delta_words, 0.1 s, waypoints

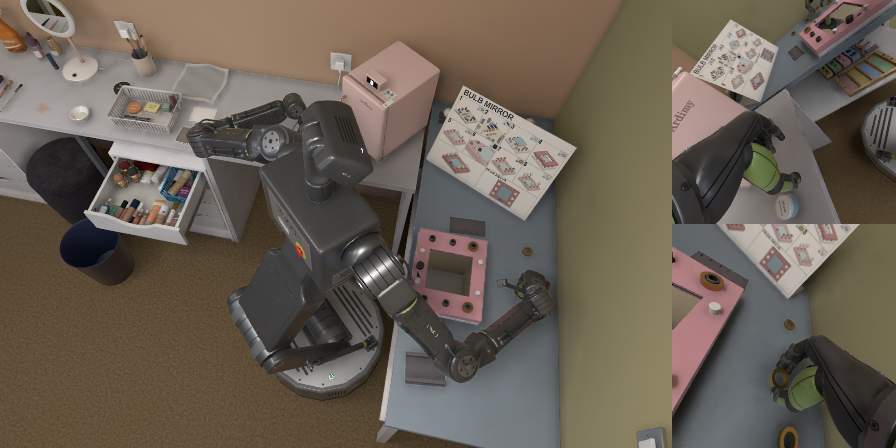R 580 1401 550, 1 100 3, 45 -3 89, 26, tips 15 26 124, 23 67 125, 6 67 125, -9 40 60, -21 41 54. L -29 1303 1020, 0 100 -1, -99 0 10, 37, tips 15 -12 124, 15 -82 125, 6 -44 74, -9 -41 66, -21 -39 60. Base. Camera 1441, 0 87 49, 100 0 0

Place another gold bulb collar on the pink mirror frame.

R left 36 up 38 away 32 tipaway 0 close 14t500512497i499494499m500494498r499500498l500500497 L right 0 tipaway 0 open 1t501500500m500500500r500500500l500500500 B500500500
